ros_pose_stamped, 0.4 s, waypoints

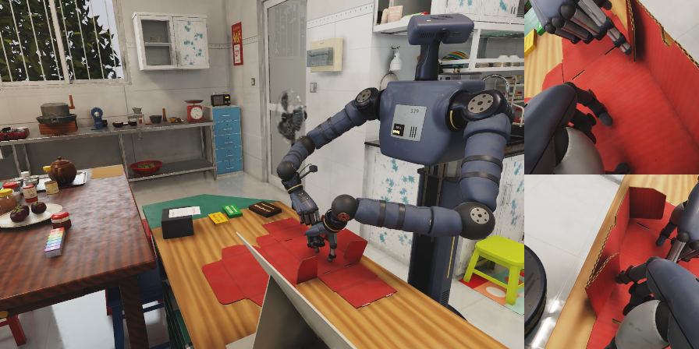R 418 -117 774, -24 -3 -97, 8 100 -5, 72, tips 15 -13 123, 15 106 124, 6 44 74, -10 40 66, -21 39 60. L 490 41 753, 1 3 -100, -5 100 3, 30, tips 14 -16 120, 16 -76 119, 6 -45 62, -10 -43 56, -22 -42 51. Base. Camera 1054 768 1299, -42 -86 -29, -89 45 -3
right_pose: {position: {x: 0.4183, y: -0.1172, z: 0.7742}, orientation: {x: -0.045, y: -0.992, z: 0.019, w: 0.118}}
right_gripper: {position: 0.0725}
right_thumb: {thumb_x: 0.0150, thumb_y: -0.0127, thumb_z: 0.1227}
right_index: {index_x: 0.0151, index_y: 0.1060, index_z: 0.1235}
right_middle: {middle_x: 0.0061, middle_y: 0.0435, middle_z: 0.0743}
right_ring: {ring_x: -0.0100, ring_y: 0.0398, ring_z: 0.0658}
right_little: {little_x: -0.0214, little_y: 0.0391, little_z: 0.0596}
left_pose: {position: {x: 0.4900, y: 0.0405, z: 0.7527}, orientation: {x: -0.026, y: 1.000, z: 0.016, w: 0.004}}
left_gripper: {position: 0.0300}
left_thumb: {thumb_x: 0.0140, thumb_y: -0.0156, thumb_z: 0.1204}
left_index: {index_x: 0.0157, index_y: -0.0764, index_z: 0.1192}
left_middle: {middle_x: 0.0064, middle_y: -0.0449, middle_z: 0.0624}
left_ring: {ring_x: -0.0101, ring_y: -0.0432, ring_z: 0.0559}
left_little: {little_x: -0.0219, little_y: -0.0416, little_z: 0.0513}
base: {forward: 0.0000, left: 0.0000, turn_left: 0.000}

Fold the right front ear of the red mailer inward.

right_pose: {position: {x: 0.4588, y: -0.1433, z: 0.7847}, orientation: {x: -0.054, y: -0.998, z: -0.013, w: 0.030}}
right_gripper: {position: 0.0662}
right_thumb: {thumb_x: 0.0150, thumb_y: -0.0073, thumb_z: 0.1239}
right_index: {index_x: 0.0151, index_y: 0.1014, index_z: 0.1251}
right_middle: {middle_x: 0.0061, middle_y: 0.0436, middle_z: 0.0739}
right_ring: {ring_x: -0.0100, ring_y: 0.0397, ring_z: 0.0657}
right_little: {little_x: -0.0207, little_y: 0.0392, little_z: 0.0591}
left_pose: {position: {x: 0.4877, y: 0.0423, z: 0.7346}, orientation: {x: -0.026, y: 1.000, z: 0.010, w: -0.002}}
left_gripper: {position: 0.0334}
left_thumb: {thumb_x: 0.0149, thumb_y: -0.0139, thumb_z: 0.1212}
left_index: {index_x: 0.0151, index_y: -0.0789, index_z: 0.1199}
left_middle: {middle_x: 0.0063, middle_y: -0.0449, middle_z: 0.0623}
left_ring: {ring_x: -0.0102, ring_y: -0.0435, ring_z: 0.0556}
left_little: {little_x: -0.0215, little_y: -0.0416, little_z: 0.0513}
